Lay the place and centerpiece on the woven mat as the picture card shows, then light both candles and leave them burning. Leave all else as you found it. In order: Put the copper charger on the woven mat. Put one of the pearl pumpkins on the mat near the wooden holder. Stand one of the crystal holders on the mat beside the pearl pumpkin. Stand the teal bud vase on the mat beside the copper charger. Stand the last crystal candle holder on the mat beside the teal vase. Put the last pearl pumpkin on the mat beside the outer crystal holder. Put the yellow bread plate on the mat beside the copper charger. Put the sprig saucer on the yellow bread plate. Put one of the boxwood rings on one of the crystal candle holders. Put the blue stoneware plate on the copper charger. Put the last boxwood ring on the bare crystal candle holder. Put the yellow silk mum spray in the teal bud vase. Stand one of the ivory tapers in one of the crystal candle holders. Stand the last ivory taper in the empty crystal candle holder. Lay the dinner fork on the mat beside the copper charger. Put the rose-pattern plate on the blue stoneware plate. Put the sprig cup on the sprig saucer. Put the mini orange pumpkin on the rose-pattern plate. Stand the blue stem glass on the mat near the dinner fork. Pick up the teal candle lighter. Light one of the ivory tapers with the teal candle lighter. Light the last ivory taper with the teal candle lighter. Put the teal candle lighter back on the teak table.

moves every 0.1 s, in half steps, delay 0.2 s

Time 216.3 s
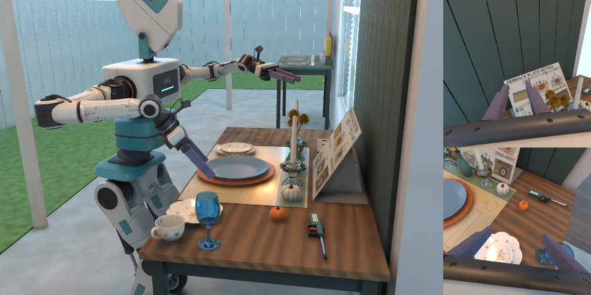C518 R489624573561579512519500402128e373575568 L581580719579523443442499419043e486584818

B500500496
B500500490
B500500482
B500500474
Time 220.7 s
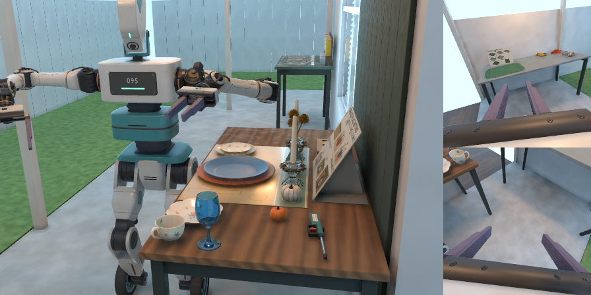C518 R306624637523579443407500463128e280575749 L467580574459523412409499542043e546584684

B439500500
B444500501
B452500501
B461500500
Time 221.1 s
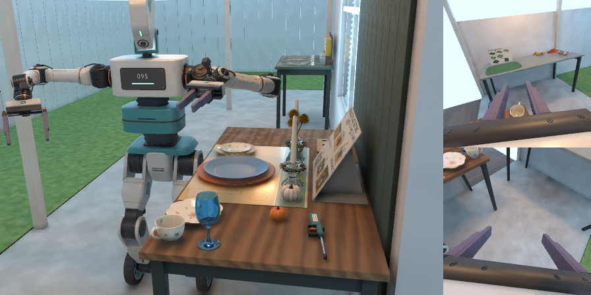C518 R311624660523579443407500463128e284575770 L471580598459522412409499542043e550584705

B470500500
B481500500
B493500501
B500500510
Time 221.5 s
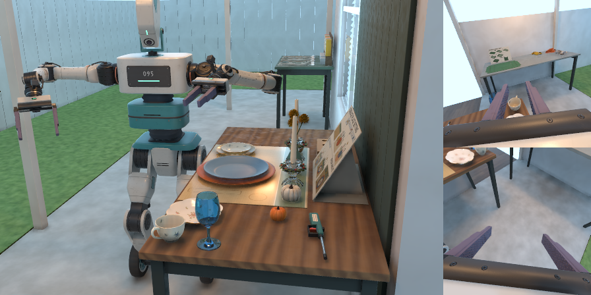C518 R314624677523579442407500463128e287575790 L475580614459522411409499542043e554584725

B501500526
R503500497 L504500501 B500500543
B500500556
B499500562
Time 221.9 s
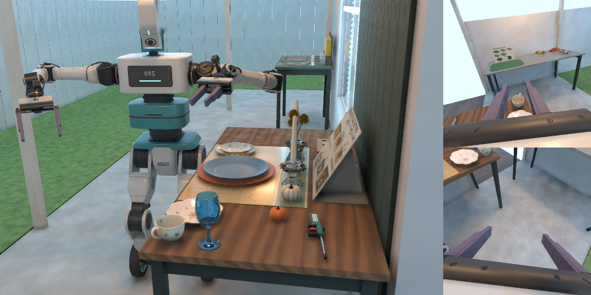C518 R322624669527579444410500457128e287575779 L487580618466523409406499535043e557584735

B499500563
L501500501 B500500557
B500500546
L499500499 B500500530
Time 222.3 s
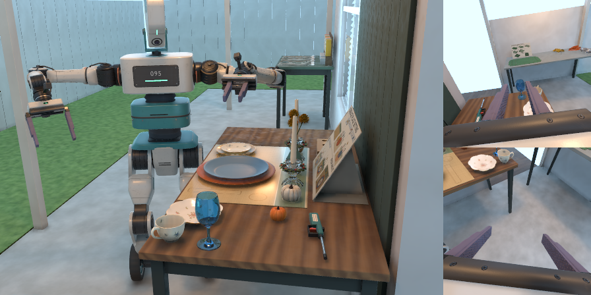C518 R344624651537579451420500441128e289575753 L515580633483523404401499517043e563583760

R499500501 L496498499 B500500513
R497500503 L494498497
L497500497
hold
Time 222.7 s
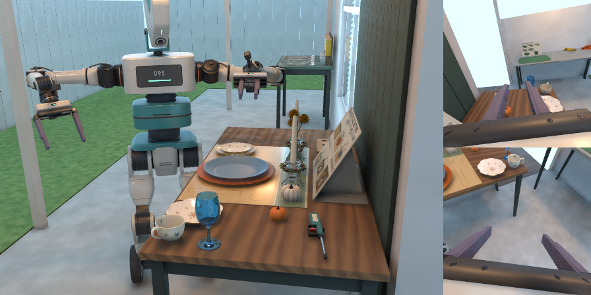C518 R351624647539579453423500436128e290575746 L523580637489523403401499512043e564584768

hold
hold
hold
L520488502499494504479
L544476506499486510500
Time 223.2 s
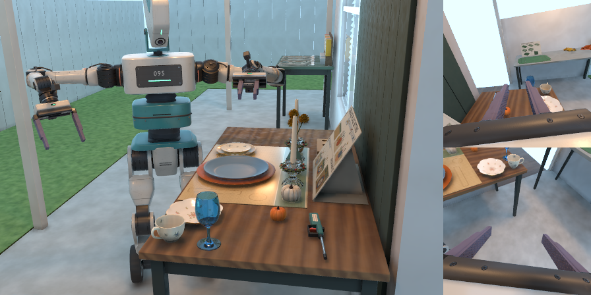C518 R351624647539579453423500436128e290575746 L523580637489523403401499512043e564584767

L568464510499478516500
L584456511499472518500
L594452512498468520500
L595450513496466521500
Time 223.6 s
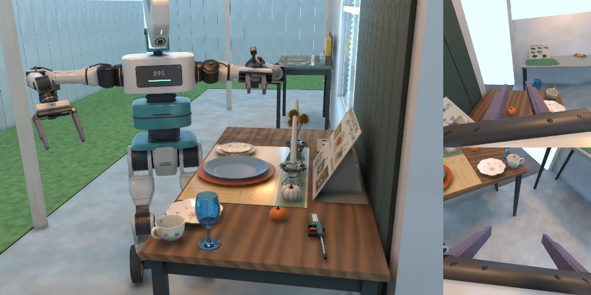C518 R351624647539579453423500436128e290575746 L536573639501521402401489496043e564580771

L595450513496468521500
L594452515498468520500
L592456519498468520500
L590464525498468520500
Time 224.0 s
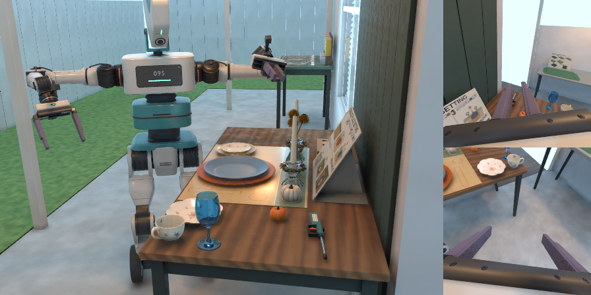C518 R351624647539579453423500436128e290575746 L557562642521521405408473473022e564578772

L586474535496468521500
L580488543496468521500
L575502555496468521500
L568518565498468523500
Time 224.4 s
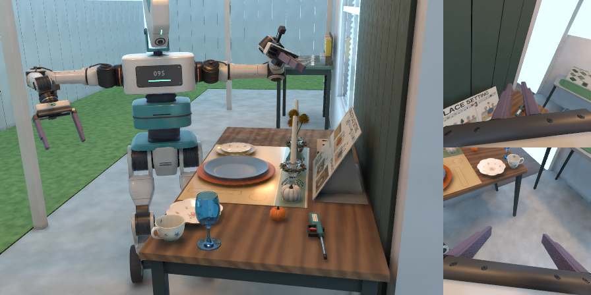C518 R351624647539579453423500436128e290575746 L576557650540524411422458454022e564577774

L560536576499470521500
L553548586498470520500e478436592
L546556591496472521500e471446588
L543560591496474521500
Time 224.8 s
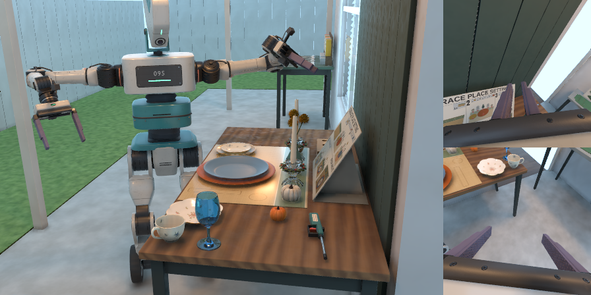C518 R351624647539579453423500436128e290575746 L589564666555529422442446439022e561565791

L543562591498474523500
L543560591498472523500
L543560591498472523500
L543562591499474521500
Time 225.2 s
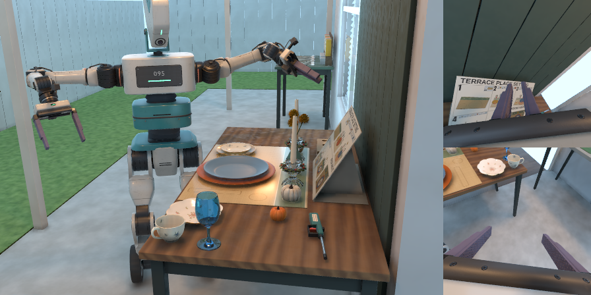C518 R351624647539579453423500436128e290575746 L599577687564537433465436432022e554557807

L542560592498474520500e470494543
L542560592498472520500e473502543
L542562592498472523500
L540562591498472523500
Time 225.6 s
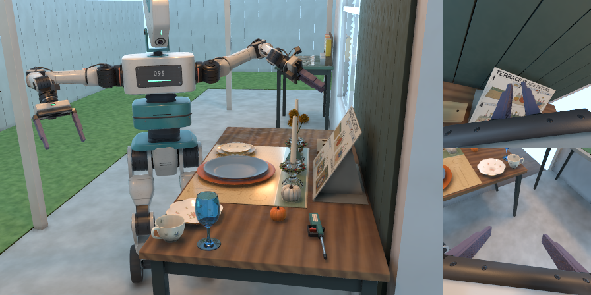C518 R351624647539579453423500436128e290575746 L608590707570546445490430429022e547556818

L539560592498474520500
L539560592498474520500
L539560592498472520500e481502520
L539560592499472521500e485502516
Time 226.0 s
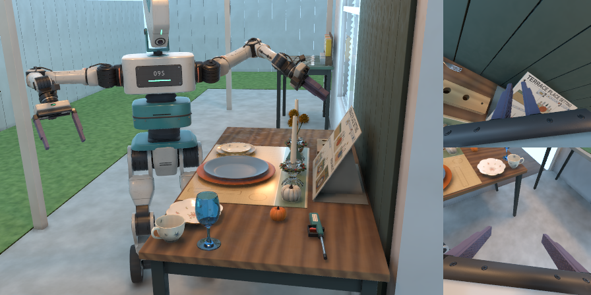C518 R351624647539579453423500436128e290575746 L616603727572556458515429432022e540554825

L540560591498474523500e488500513
L537560591496474521500e489502512
L539562590498472520500
L539562587498472523500
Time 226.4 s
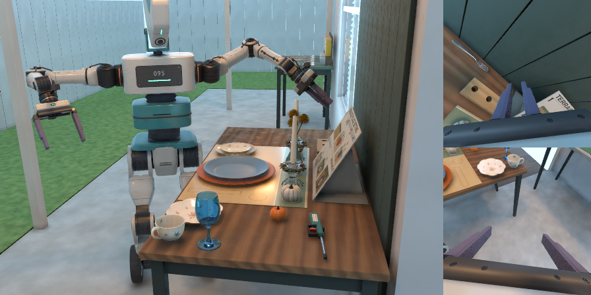C518 R351624647539579453423500436128e290575746 L624615745569565469537431438022e538555827

L540562577498472526500
L541562567498470526500
L539562554499470524500e535522472
L541560547499472524500
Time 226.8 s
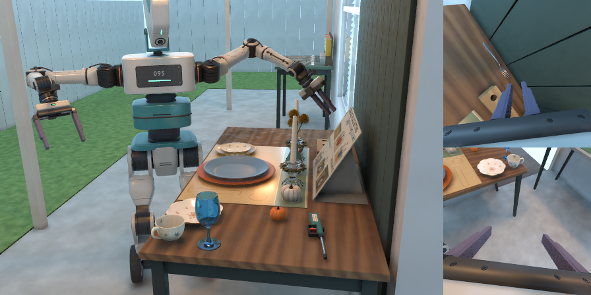C518 R351624647539579453423500436128e290575746 L633631765561578483564440452022e540556825

L541558539498472526500
L540558533498472526500
L540554525498474526500
L536548520498476523500
